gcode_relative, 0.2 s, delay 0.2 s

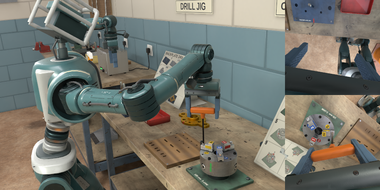R 464 -332 230, 1 0 -100, -82 58 0, 83. L 269 318 312, 0 0 -100, 0 -100 0, 110. Base. Camera 48 -1234 628, 22 93 -31, 97 -25 -7

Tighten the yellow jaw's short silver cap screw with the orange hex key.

T1 G91 G1 X0.0 Y0.0 Z0.0 A0.3 B0.0 C-24.8 S73.4
